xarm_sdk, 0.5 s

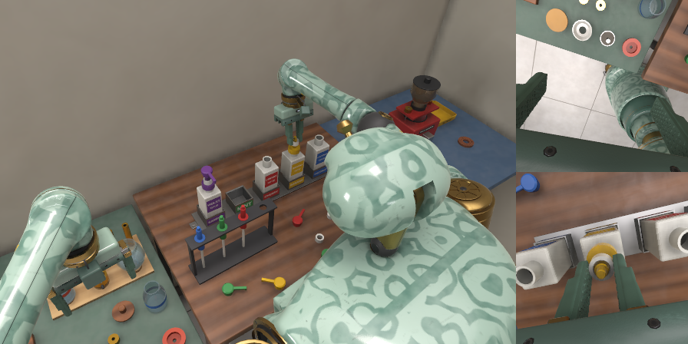R 604 -336 191, -19 3 -98, 11 99 1, 24. L 388 339 328, 0 0 -100, -1 -100 0, 110. Base. Camera -65 345 993, 55 -44 -71, -61 -79 2
right.set_servo_cartesian([604.0, -336.0, 190.9, 179.6, -11.3, 173.6])
right.set_gripper_position(185)
left.set_servo_cartesian([388.4, 339.1, 328.5, 179.8, 0.2, -0.4])
left.set_gripper_position(850)
base.move(0.0, 0.0, 0.0)

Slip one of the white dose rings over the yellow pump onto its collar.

right.set_servo_cartesian([604.5, -336.0, 177.2, 179.6, -11.2, 173.5])
right.set_gripper_position(147)
left.set_servo_cartesian([388.2, 339.1, 328.5, 179.8, 0.2, -0.4])
